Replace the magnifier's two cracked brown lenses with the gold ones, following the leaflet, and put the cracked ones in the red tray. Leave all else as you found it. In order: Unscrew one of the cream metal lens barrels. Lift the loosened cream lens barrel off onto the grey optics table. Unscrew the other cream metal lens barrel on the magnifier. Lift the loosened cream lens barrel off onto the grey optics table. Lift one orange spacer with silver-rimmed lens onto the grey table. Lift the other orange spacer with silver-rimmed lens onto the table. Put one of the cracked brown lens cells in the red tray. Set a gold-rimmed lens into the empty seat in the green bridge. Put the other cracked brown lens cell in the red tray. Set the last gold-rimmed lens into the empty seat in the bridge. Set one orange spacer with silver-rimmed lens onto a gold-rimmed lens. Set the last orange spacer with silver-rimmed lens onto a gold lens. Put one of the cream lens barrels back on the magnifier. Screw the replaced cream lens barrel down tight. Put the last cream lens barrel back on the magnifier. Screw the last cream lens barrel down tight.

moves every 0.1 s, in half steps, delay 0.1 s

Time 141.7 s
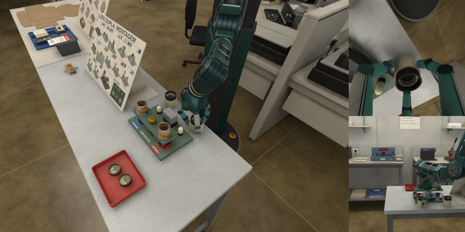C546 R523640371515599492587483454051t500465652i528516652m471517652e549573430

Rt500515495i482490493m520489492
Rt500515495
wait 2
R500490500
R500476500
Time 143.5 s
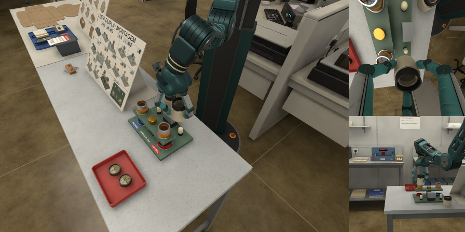C546 R502609357516599504596484521049t500466652i527516651m472516652e537564415

R458502469496458501500
R469502476496468501500
R482502486499480503500
R492500495498490501500m518488492
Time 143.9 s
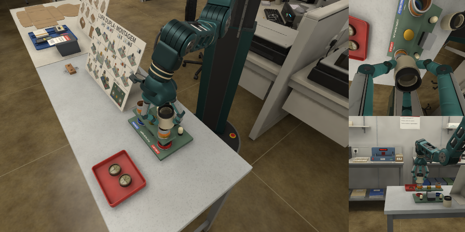C546 R494610351513599508586485548049t500466652i527516651m472516652e533561412

R497500499m518488492
Rm518488492
Rm518488492
Rm518488492
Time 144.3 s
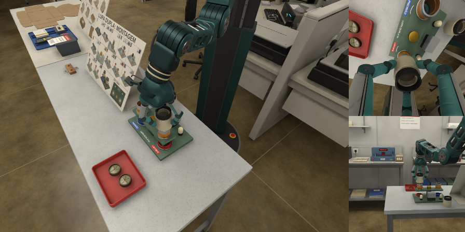C546 R493610350513599507585485550049t500466652i527516651m472516652e533561412

Rm518488492
Rm518488492
R500500500m518488492
R500508500m518488492
R500518500m518488492
R501534502m518488492
R501546502m517488492
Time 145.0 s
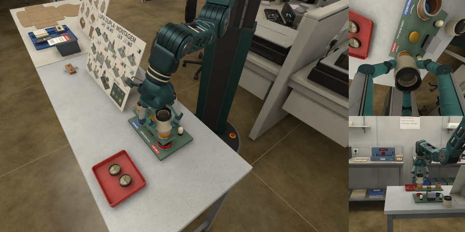C546 R493613350513599507585485550049t500466652i527516651m472516652e533561412

R501542502m517488492
R501532502m517488492
R500520500m517488492
R500514500501502502500m517488492
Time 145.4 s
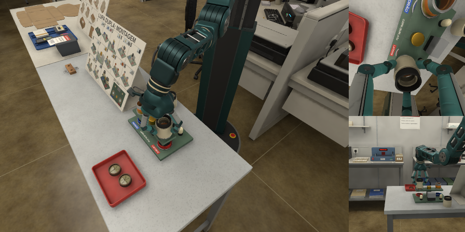C546 R493621351513599508585485550049t500466652i527516651m472516652e533561413

R500506500501520502500m517488493
R500502500500542500500m517487493
R500502500499572498500m517487493
R502502499500598500500m517487493
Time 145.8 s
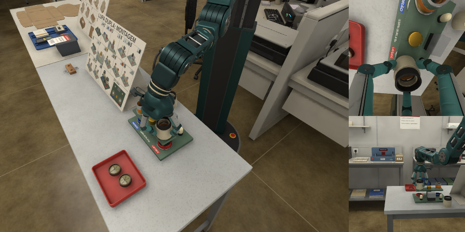C546 R493622351515599503596485522049t500466652i527516651m472516652e533560411

R502502499500612500500m517487493
R502502499500614500500m517487493
R502502499502614499500m517487493
R502502499502614499500m517487493
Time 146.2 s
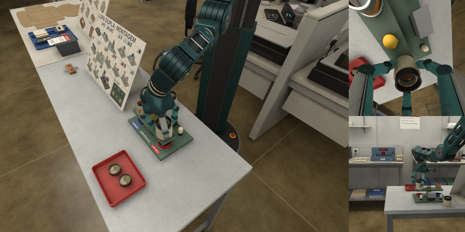C546 R493622351513599492586485452049t500466652i527516651m472516652e530554404

R502502499502614499500m517487493
R503502501499614498500m517487493
R503502501499614498500m517487493
R502502499501614497500m517487493
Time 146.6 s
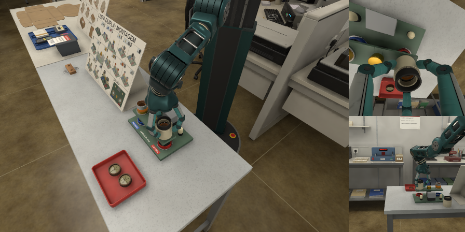C546 R493622351503599484520484403049t500466652i527516651m472516652e525545398

R502502499501614497500m517487493
R504502500499614498500m517487493
R504502499499614498500m517487493
R504502499499614498500m517487493
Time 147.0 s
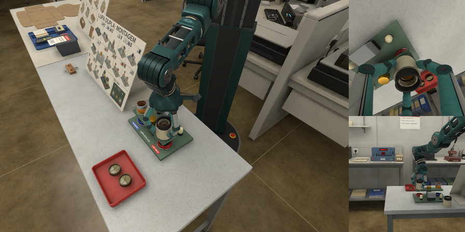C546 R493622350490599488441484421049t500466652i527516651m471517652e521542397

R504502499499614498500m517487493
R504502499499612498500m517486492
R504502499497614499500m517486492
R504502499497614499500m517486492
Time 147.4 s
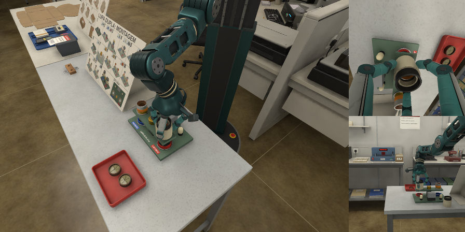C546 R493622350484599500402484493049t500466652i527516651m471517652e521549404

R504502499497614499500m517486492
R504502499497614499500m517486492
R504502499498612501500m517486493
R503500497498604501500m517486493
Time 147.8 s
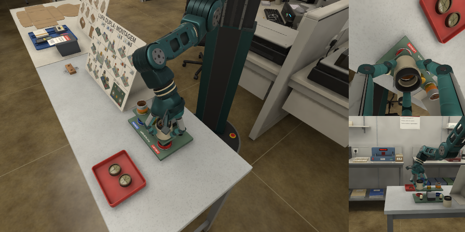C546 R493622351489599511430485570049t500466652i527516651m472516652e525557411

R503496497498566501500m517486493
R504492499498524501500m517486492
R504490499498504501500m517486492
Rm516487493
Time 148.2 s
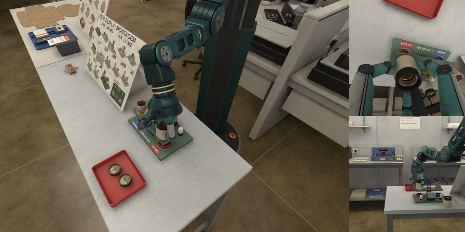C546 R493622351495599514463485592049t500466652i527516652m472516652e527559413

Rt500514496i484491494m516487493
Rm516487493
R503494497t500510497i488493496m512490495
R503498497t500504499i496497499m504497499
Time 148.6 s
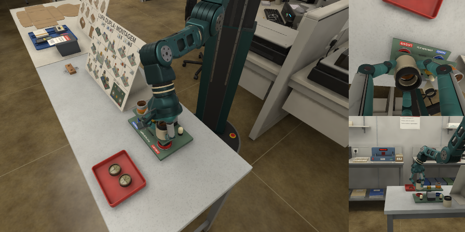C546 R493622351494599514463485592049t500466652i528516652m472516652e528559413

R504500499t500500499i499500500m499500500
Rt500499500i501500500
R503502497t500498500i501500500m499501500
Rt500498500i501500500m499501500
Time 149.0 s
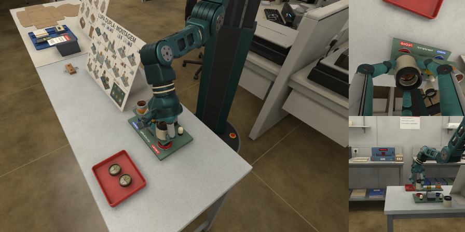C546 R493622351494599514463485592053t500465652i530517652m470517652e528559413

Ri500500499
Rt500501500
R500500500500492500500t500499500i500500499m498501500
R501500502503450501500t500497500i504502500m496502500
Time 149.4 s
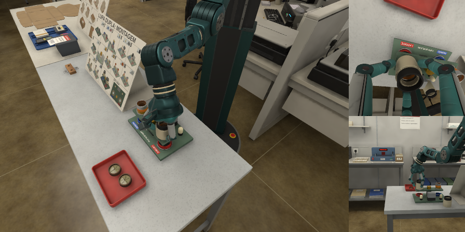C546 R493622350494599514462485591056t500463652i531518652m469518652e527559413

R503498501503406503500i504503500
R502498499503386503500t500497500m497502500
R501500502501384502500
R501500502500384500500i500500501
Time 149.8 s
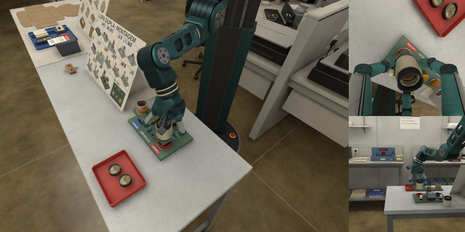C546 R493622350484598508413482547064t500460652i535520652m465520652e524554407

R501500502502382499500
R499498503502382499500
R499498503500382500500
R500500500500382500500
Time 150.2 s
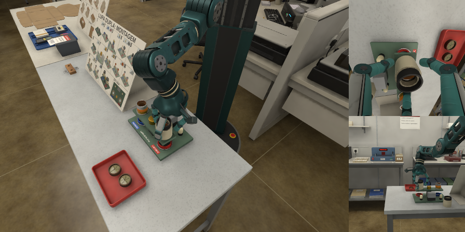C546 R493622351484598493409482463065t500459652i535520653m465520652e522547402

R500500500502382499500
R500498500502384499500
R500498500500384500500
R498500501500382500500
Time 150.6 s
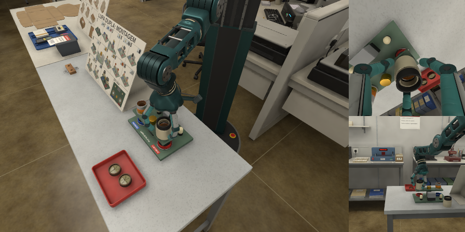C546 R493622351497598482481482403065t500459652i535520653m465520652e524545399

R498500501501382502500
R499500498501382502500
R499500498501384502500
R499500498500384500500
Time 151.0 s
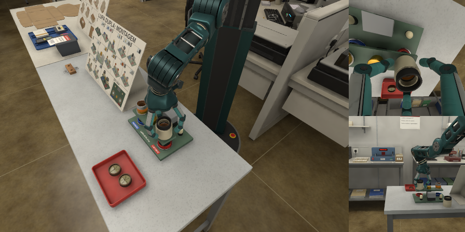C546 R493622351510598486555482418065t500459652i535520653m465520652e528551402

R499502498500382500500
R499500498498382501500
R502500499498384501500t500502501i498499500m502499500
R502500499498384501500t500502500i496498499m504498499
